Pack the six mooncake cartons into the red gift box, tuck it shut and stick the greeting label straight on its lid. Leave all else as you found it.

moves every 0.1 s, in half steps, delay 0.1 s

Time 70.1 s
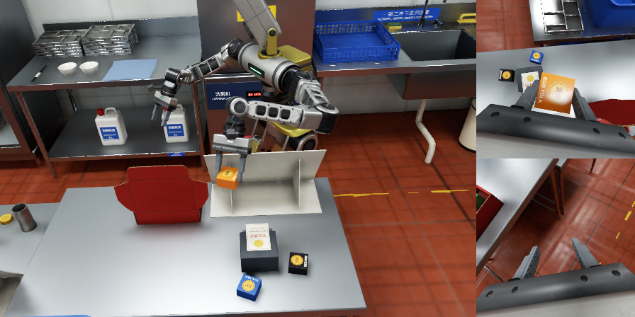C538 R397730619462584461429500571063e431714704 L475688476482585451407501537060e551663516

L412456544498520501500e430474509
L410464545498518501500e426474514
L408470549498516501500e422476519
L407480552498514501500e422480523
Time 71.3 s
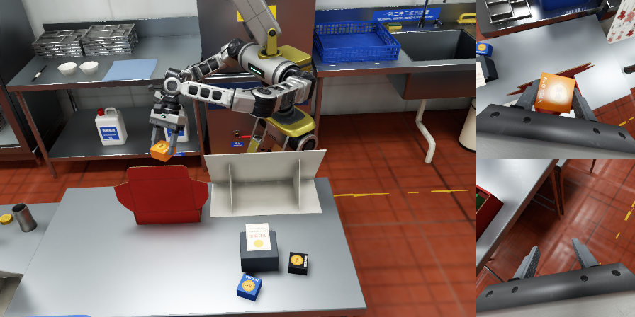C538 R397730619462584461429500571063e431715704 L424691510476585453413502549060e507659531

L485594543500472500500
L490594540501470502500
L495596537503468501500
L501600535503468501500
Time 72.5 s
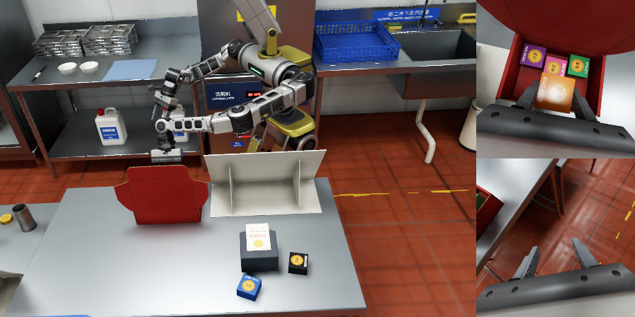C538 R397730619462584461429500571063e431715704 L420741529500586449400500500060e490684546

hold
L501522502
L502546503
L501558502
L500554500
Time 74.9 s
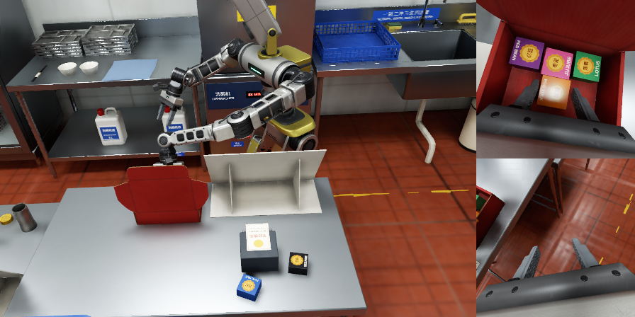C538 R405729618460585465436501577063e431716700 L420752525500586448400500501064e490689547

R595502485500520500500e477476460 L528426551500526500500
R587512487497510507500e482478469 L538442566500534500500
R570520491498500511500e484480482 L541452568502536499500
R544520495498494508500e490486492 L543458567502538499500
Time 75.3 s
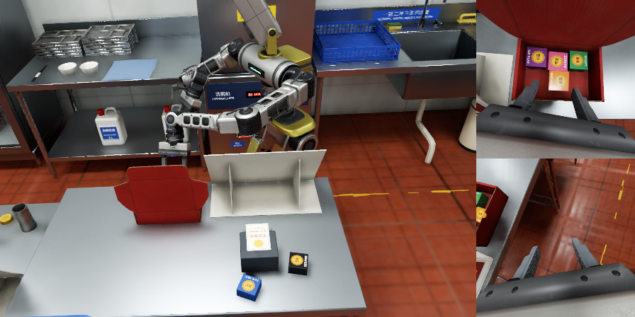C538 R427729614453583471448501585063e425711691 L427734537488585449403499522064e500678534

R518510498e497494499 L545464564500538500500
R504502500 L551468558498536501500
L557468552497538499500
L561470547497538499500e540474474
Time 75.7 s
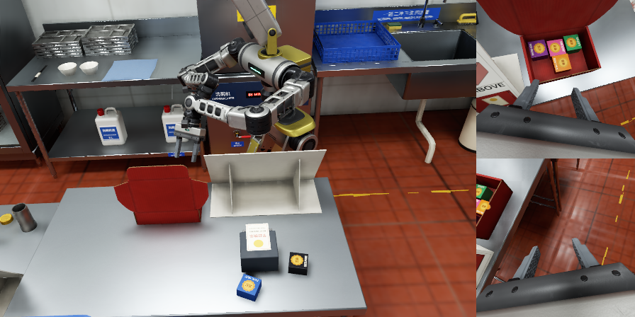C538 R431731614452582469446500584063e425710691 L438725550473585454413499549064e509674528

L564472540498536501500
L570472536498536501500
L573470532497538502500
L569472530497536502500
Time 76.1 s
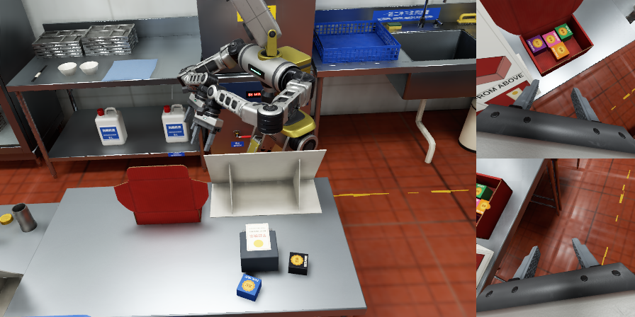C538 R431731614452582469446500584063e425711690 L453718559460583462430500572064e520669521

L557476525498530501500
L538484518500520500500
L515494509500508500500
hold
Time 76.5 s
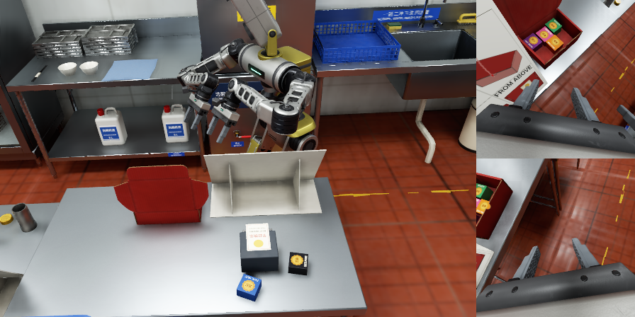C538 R431731614452582469446500584063e425711690 L464714563452582469445500584064e527668519

hold
L500500500
B500500499
B498500495
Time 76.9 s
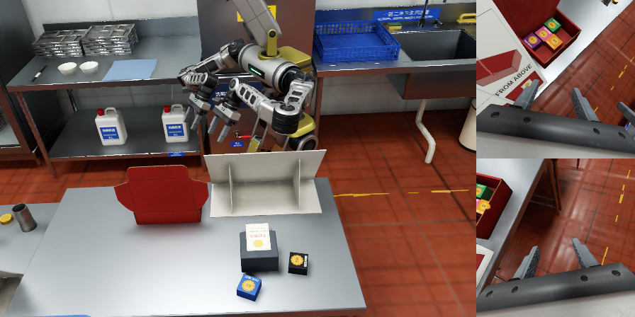C538 R431731614452582469446500584063e425711690 L464714564452582469446500584064e527668519

B494500490
B491500485
B488500481
B486500476
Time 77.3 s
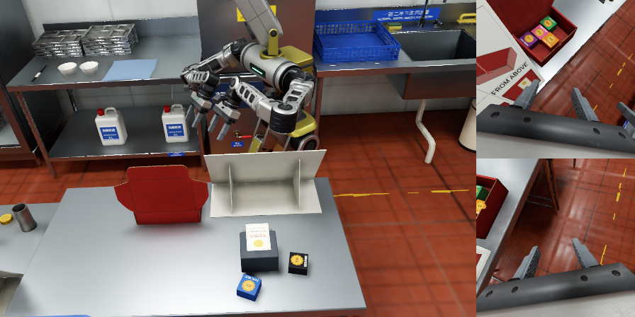C538 R433731619451582471449500586063e428711694 L463714568451582470449500586064e526668520

B483501470
B480501465
R501500502 B477501462
B475501458
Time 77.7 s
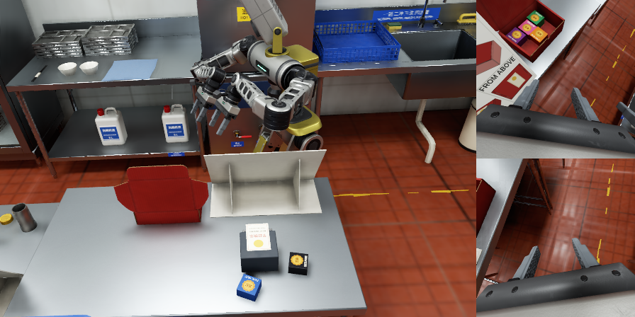C538 R438731633448582476457500590063e440711707 L463714578448582475457500590064e521668525

L498500501 B473501453
B470501448
L501500502 B467502444
B465502441
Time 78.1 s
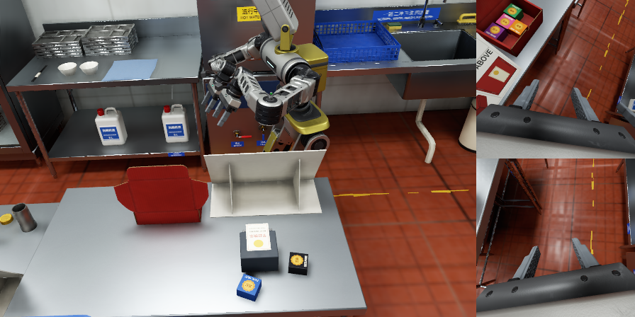C538 R451731656445582485474500597063e468711731 L466714598445582485474500596064e513668536

R500500500 B464502438
B462502435
B460503431
B458503428
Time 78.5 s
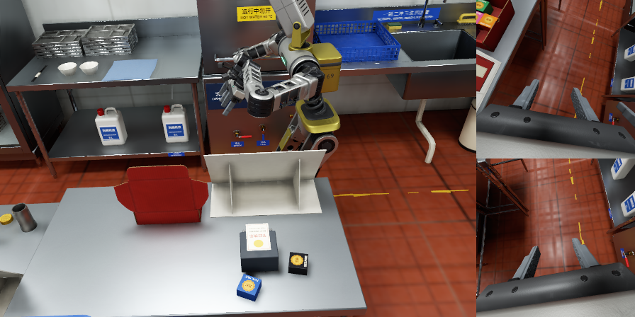C538 R470732680443582496494500600063e502711750 L474714620443582496494500600064e507668550

L500500500500502500500 B457503426
B456503424
R501500502 B455503422
B453503420
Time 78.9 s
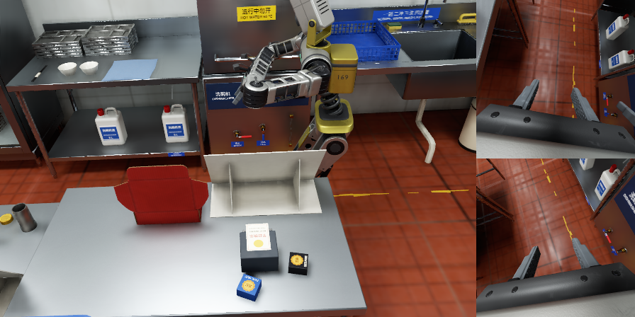C538 R495731699444582508515500599063e534711760 L486714640443582508515500599064e504668562

B452504418
B452504417
B452504417
B451504417
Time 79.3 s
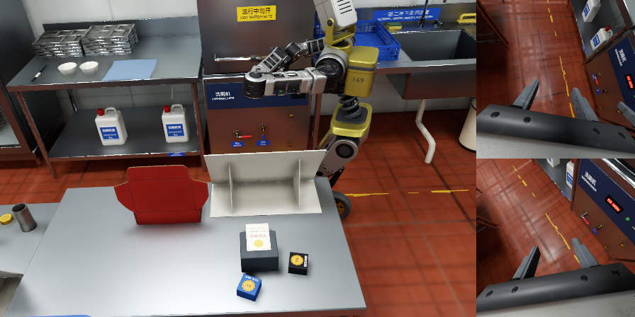C538 R534731718448582524542500591063e596711764 L509714663448582524543500590064e505668585

B451504416
B451503416
B452503416
B452504417
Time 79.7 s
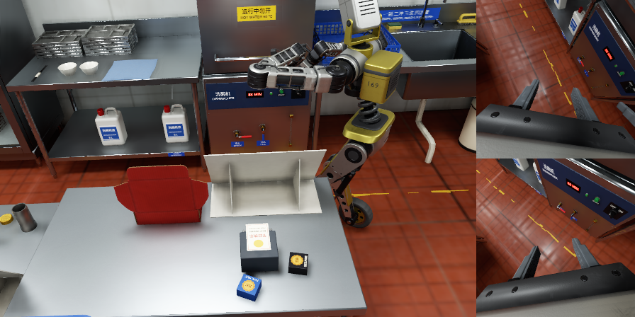C538 R569731723455582535562500579063e633711756 L532714676455582535562500578064e509668599

B452504418
R499498498 B453504420
B454503421
B455503423
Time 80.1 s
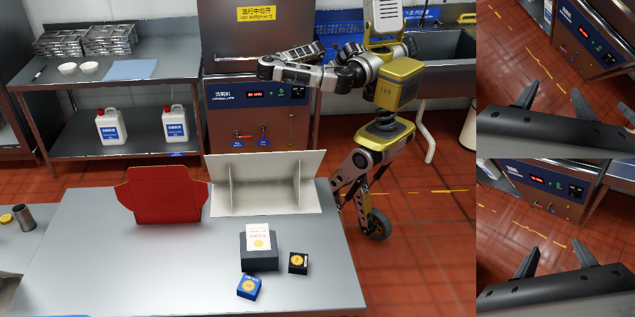C538 R607731720465582545580500561063e678711736 L559714684465582545580500560064e518668615

B456503425
B458503427
B460503430
B461502433
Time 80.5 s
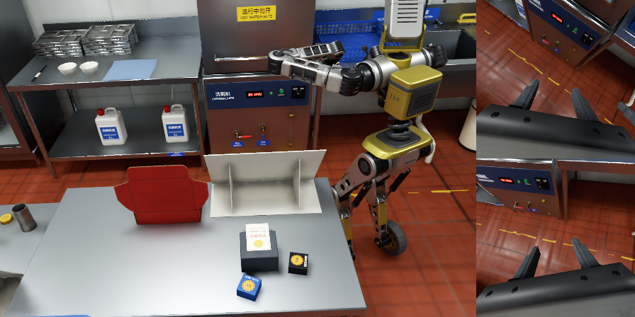C538 R640731709477582552591500541063e713711707 L585714685477582552592500540064e530668628

B463502436
B465502439
B467502443
B469501447
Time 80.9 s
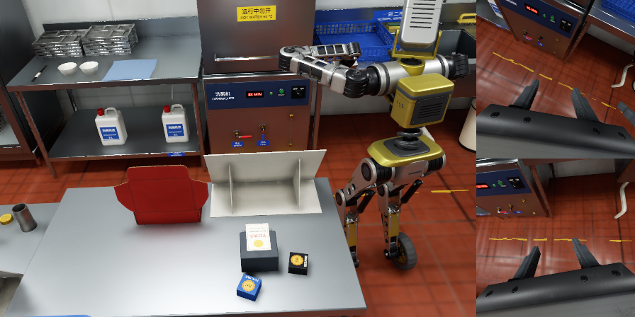C538 R666731694487582556598500522063e738711677 L607714681488582556598500521064e542668636

R498500501 B471501451
B474501455
B476501460
L498500501 B479501464
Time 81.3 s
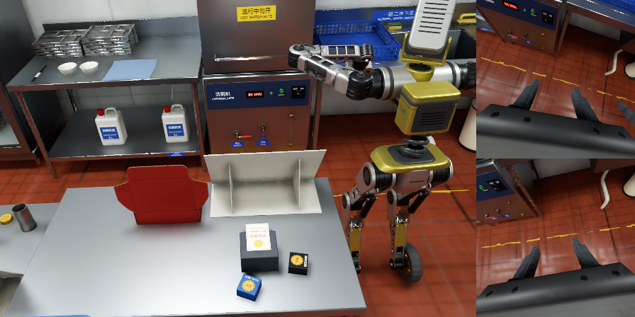C538 R683731679496582557600500507063e752711651 L623714675496582557600500507064e552668641

B482500469
B485500473
L500500500 B487500478
B490500483
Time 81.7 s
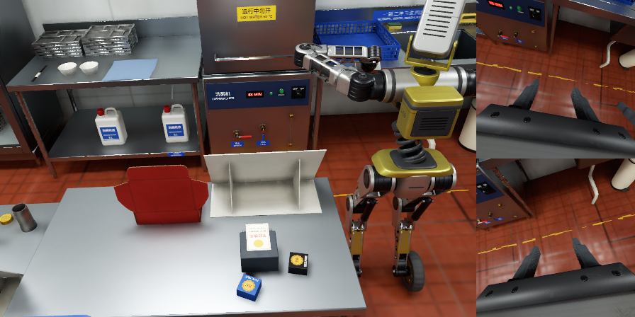C538 R692731669501582557600500498063e759711633 L633714671501582557600500497064e559668643

R497500499 L497500499500498500500 B493500488
B496500493
B497500498
B494500502
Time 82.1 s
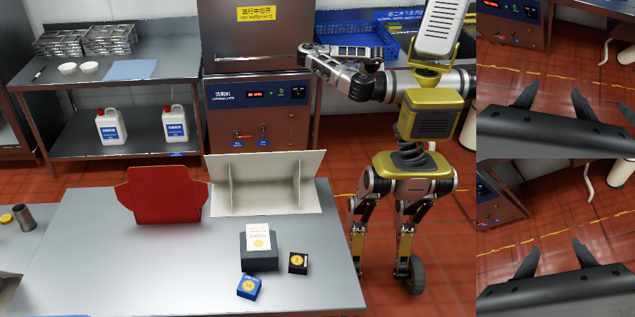C538 R695731665503582557600500495063e761711626 L635714668503582557600500495064e562668643

B486500504
B476500506
B467500508
B459500510
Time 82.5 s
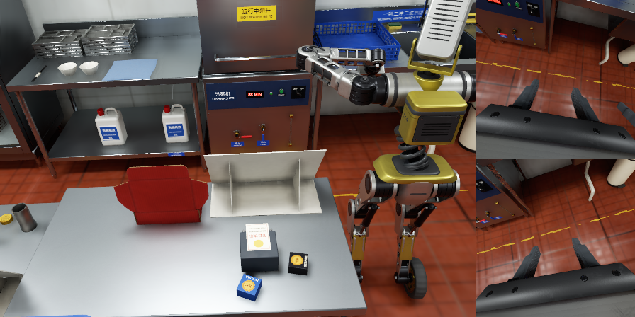C538 R693731658502582557600500496063e760711621 L633714661502582557600500496064e561668636

R500500500 B452500512
B446499514
B441499515
B437499516
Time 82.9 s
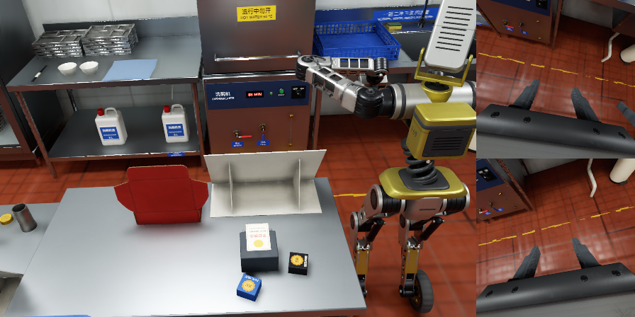C538 R689731637500582557600500500063e757711604 L629714637500582557600500500064e557668612

B435499517
B433499518
B433499518
B433499517
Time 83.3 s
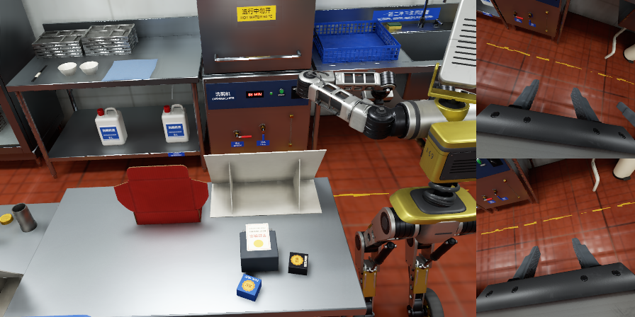C538 R684731609497582557600500505063e754711580 L624714606496582557600500506064e554668577

B435499516
B439499516
B444499515
B449499513
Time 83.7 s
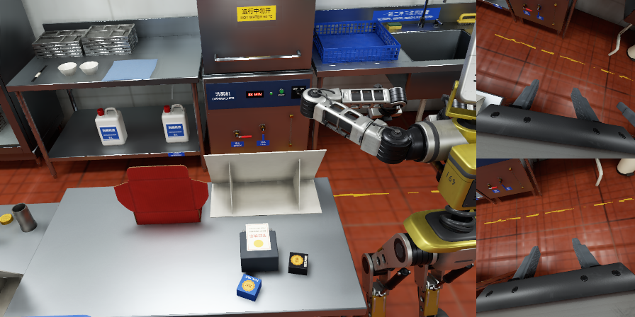C538 R681731579494582557599500511063e752711551 L622714572493582557599500511064e553668535

B455499511
B463500510
B471500508
R499502503500500500500 B480500505
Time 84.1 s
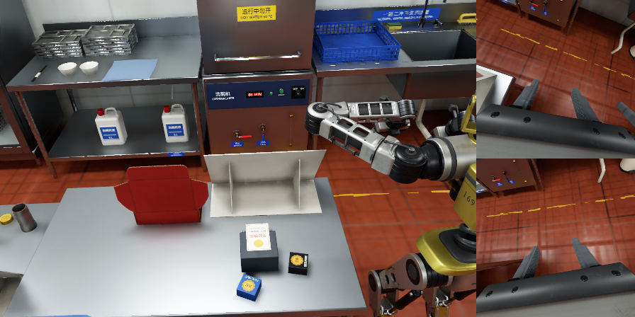C538 R680731563492582557599500514063e752711539 L621714555492582557599500514064e554668518

B489500503
B496500502
B500500506
R500500500 B501500514
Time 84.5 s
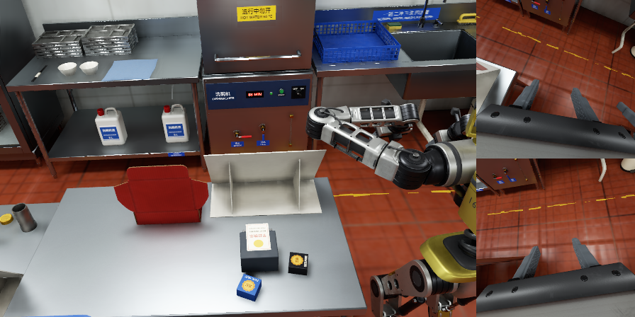C538 R679731560491582557599500515063e752711535 L620714551491582556599500516064e554668511

B500500523
B499500531
B499500538
R497500499 L499500498 B500500546
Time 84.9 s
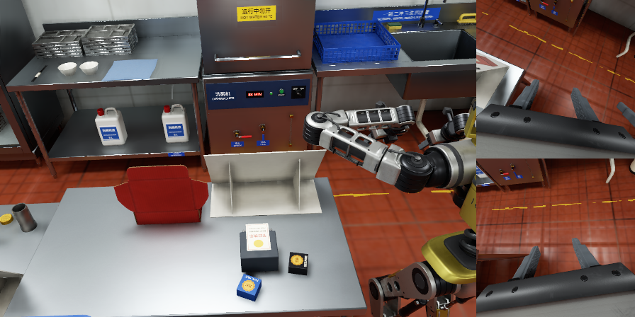C538 R670731561486582556597500524063e744711542 L612714546486582555597500525064e549668500

B500500552
B500500558
B500500564
B500500569
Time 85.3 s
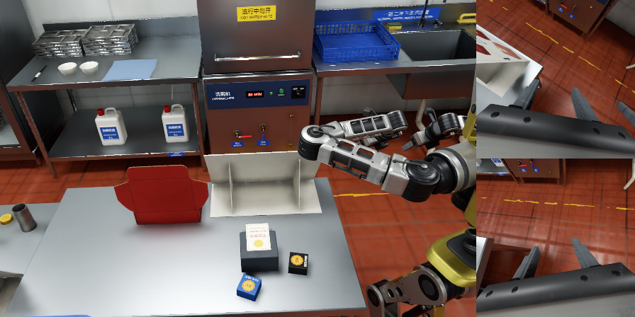C538 R654731560478582553592500539063e733711552 L599714537477582553592500539064e544668485

B500500572
B500500575
L499500498 B500500578
B500500580
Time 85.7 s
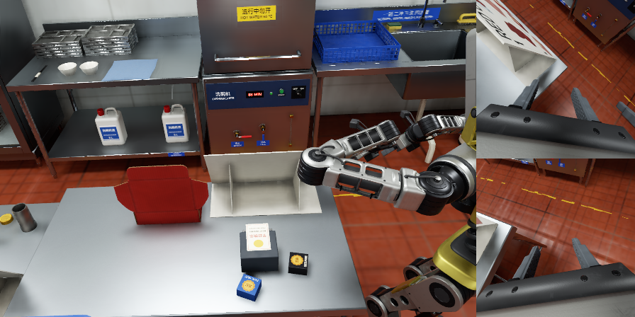C538 R628731554465582545579500561063e703711567 L580714517465582545579500562064e541668450

B500500580
B500500580
B500500579
B500500577
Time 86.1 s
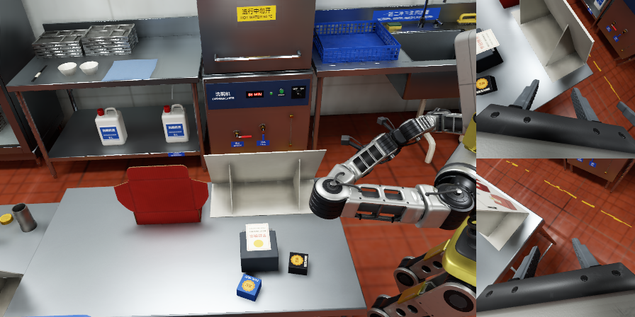C538 R605731541455582535561500579063e675711573 L568714494455582535561500579064e547668419

B500500573
B500500570
B500500565
B500500560
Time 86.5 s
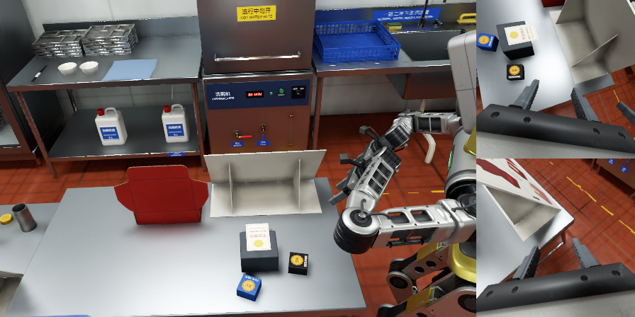C538 R590731528449582526545500589063e655711573 L563714474449582525545500590064e555668400

B500500554
L499500503 B500500548
B500500541
B500500533
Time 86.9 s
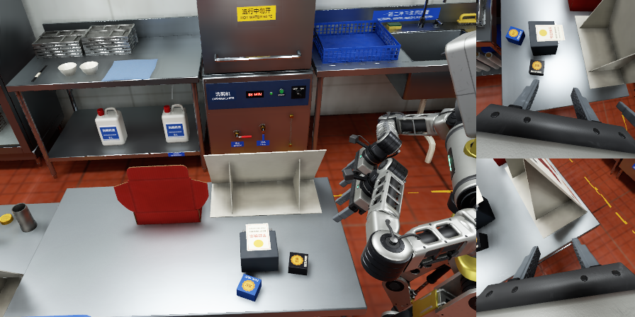C538 R578731514445582516528500596063e632711568 L561714456445582516528500596064e569668379

B500500525
B500500518
R501500502 L501500502 B500500509
hold
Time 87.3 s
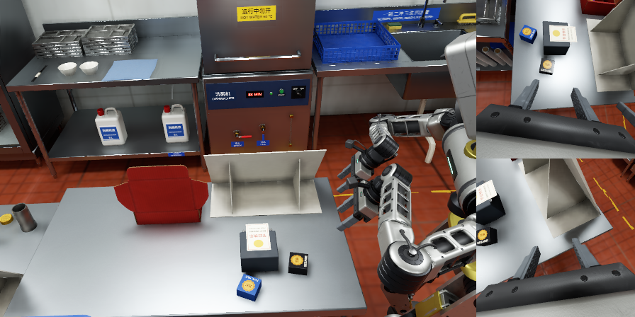C538 R575731509444582513523500597063e626711566 L562714450444582513522500597064e574668374

hold
hold
hold
L476506492500502500522
L450514485499504498500
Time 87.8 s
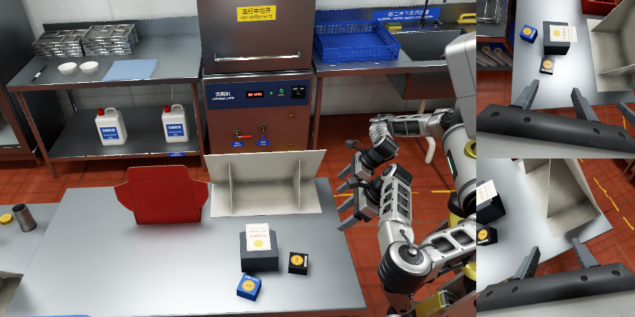C538 R575731509444582513523500597063e626711567 L561714451444582513523500597068e574669372

L429524479501506497500
L420530475501506497500
L417532475501506497500
L416532476501506497500
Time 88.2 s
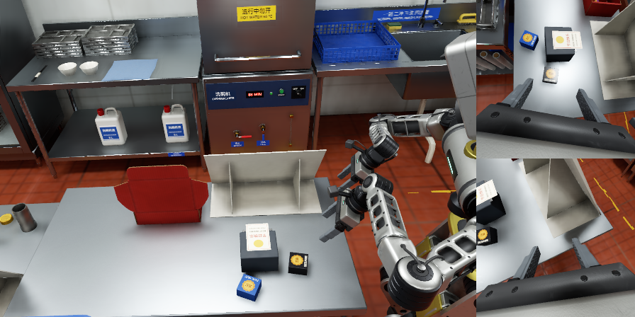C538 R575731509444582513523500597063e626711567 L547719446446583515526500597086e577672366

L416532473499506498500e509512487
L416532473499508498500e506508491
L416532473501508497500e501510497
L415532471501506497500e496510505
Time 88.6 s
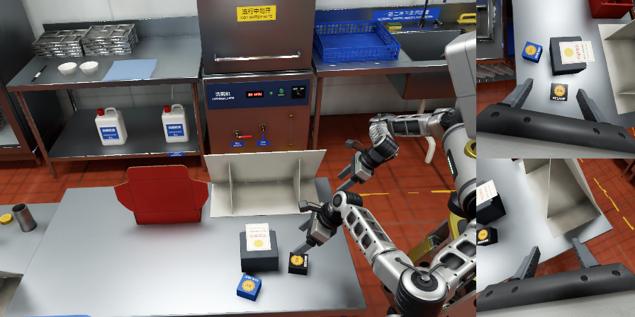C538 R575731509444582513523500597063e626711567 L529726440449584517531500595086e579675363

L418532472499506498500
L420532471499506498500
L418532472499506498500
L421532472499506498500
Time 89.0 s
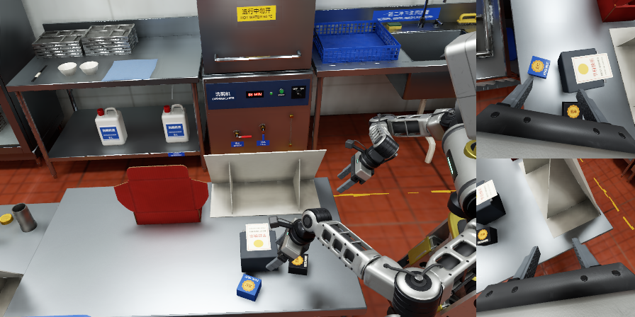C538 R575731509444582513523500597063e626711566 L510733434452586519536500593086e578678365

L434528478499506498500
L451524484
L471514492500502500500
L489506498
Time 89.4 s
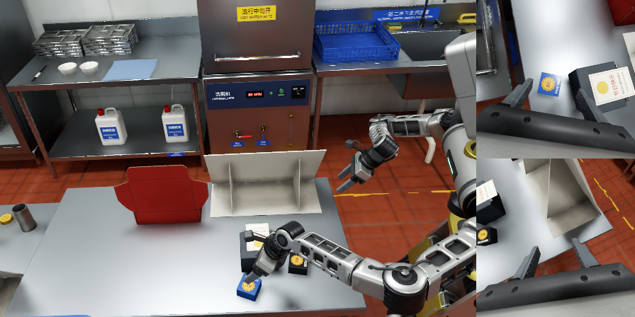C538 R575731509444582513523500597063e626711566 L494740428454587520539500592086e574682372

L497502499
hold
hold
hold
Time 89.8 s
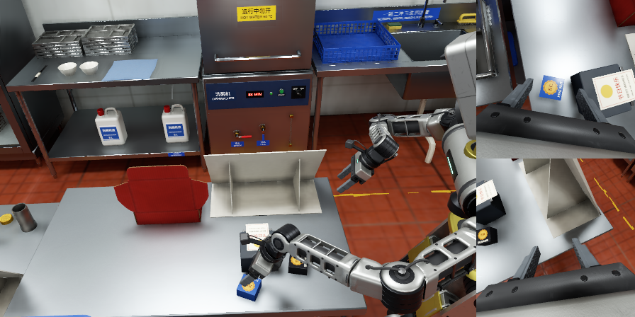C538 R575731509444582513523500597063e626711566 L494741428454587520540500592086e574682372

L496528500
L490558499500498500500
L492570498
L496568500
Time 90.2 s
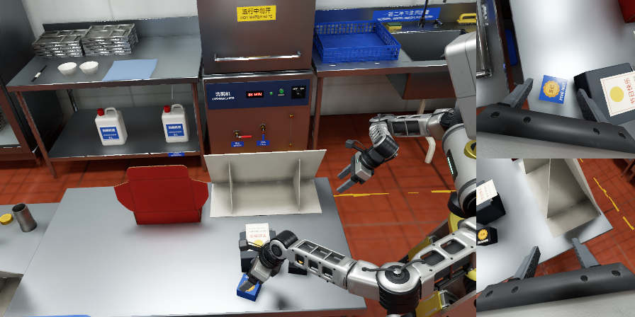C538 R575731509444582513523500597063e626711566 L492751428454587520539500592086e574687374

L498562501
L500552500
L499528498
L500508500
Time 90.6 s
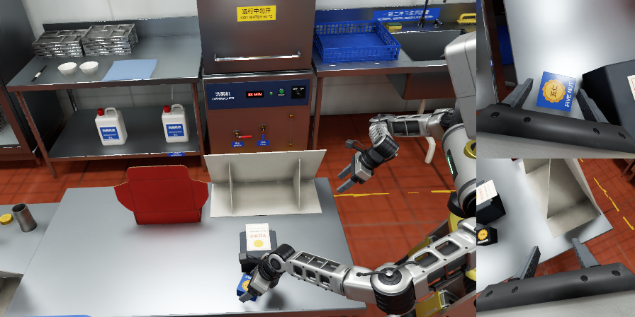C538 R575731509444582513523500597063e626711566 L492762428454587520539500592086e573692377

hold
hold
R500500500500500500522 L500500500500500500460
L500500500500500500460
L500500500500500500460
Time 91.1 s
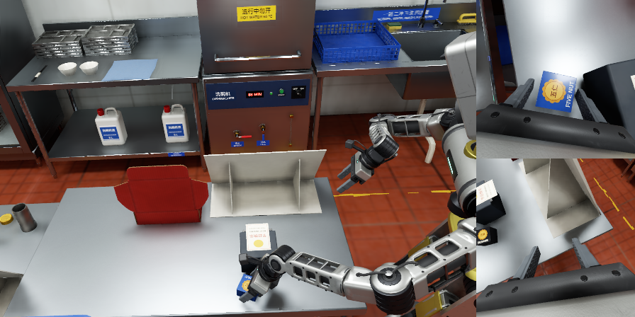C538 R575731509444582513523500597071e626711566 L492762428454587520539500592066e573692377

L500500500500500500490
R491502487499500498500e486494493 L500492500500500500490
R474506462496500498500e461482480 L500478500500500500490
R458510439493500497500e441470467 L500468500
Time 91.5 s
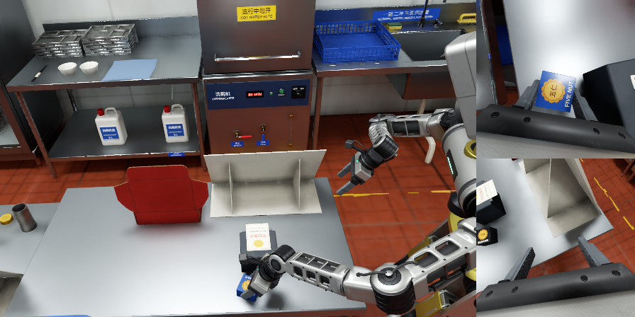C538 R575732508445582513523500597085e625711566 L492761428454587520539500592060e573692377

R448512422490498495500e431462456 L500466500
R443512415490498495500e431460447 L500472500
R443512415491500496500e440476436
R443512415493500497500e449492424 L500498500
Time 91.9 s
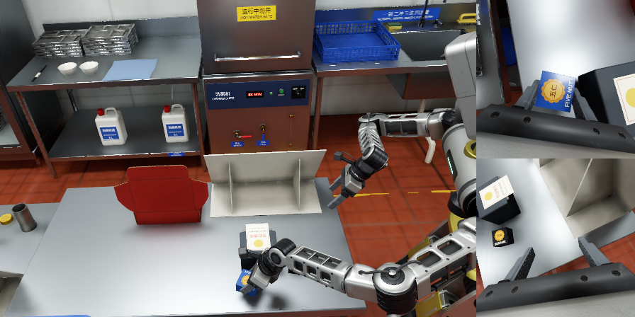C538 R564734492447585507522505597085e610703556 L492755428454587520539500592060e573689375

R442512413497500495500
R442510413
R443508415503498498500
R443508415506498498500
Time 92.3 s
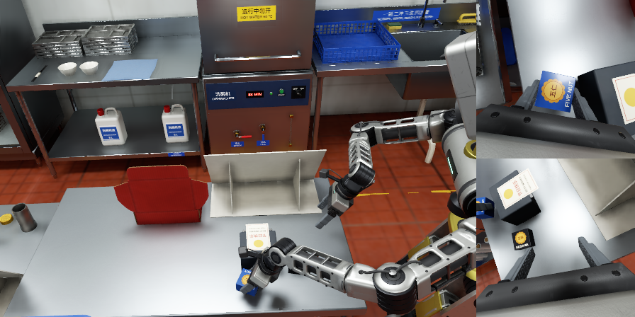C538 R549737470451587506523506597085e598701532 L492754428454587520539500592060e573689375

R443508415507500500500
R449510424507500500500
R460512438
R473512458503500501500
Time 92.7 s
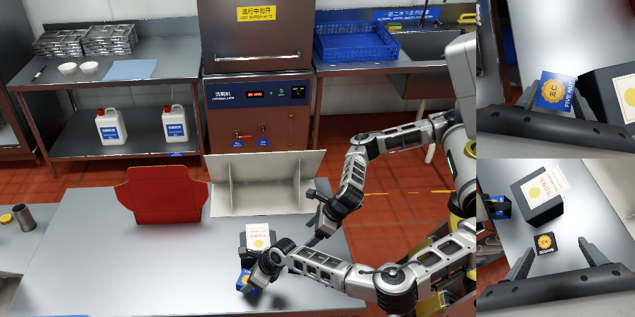C538 R539739455452587511523501597085e594698515 L492754428454587520539500592060e573689375

R486506478
R495502492
hold
hold
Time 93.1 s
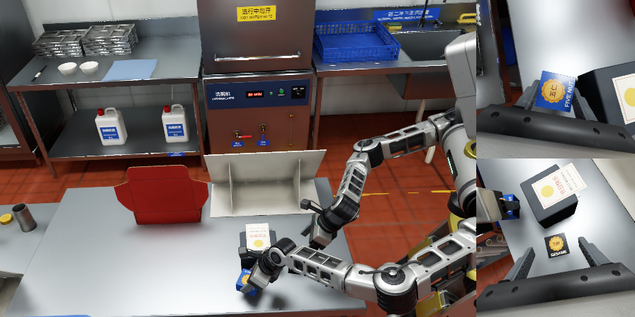C538 R535740448451587512524500597085e594697506 L492754428454587520539500592060e573689375

R492530498500496500500
R485558495500492500500
R486570497
R491568496500496500500
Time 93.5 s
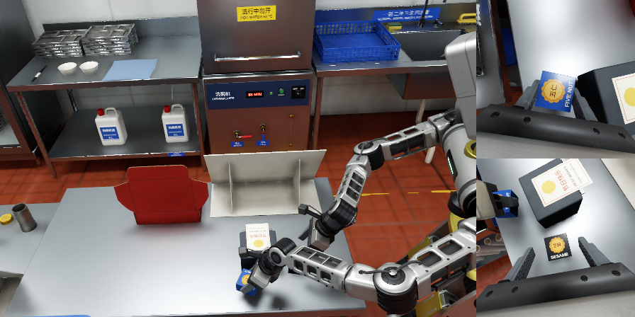C538 R533747448451587511521499598085e595699505 L492754428454587520539500592060e573689375

R496562498
R500552500
R500530500
hold
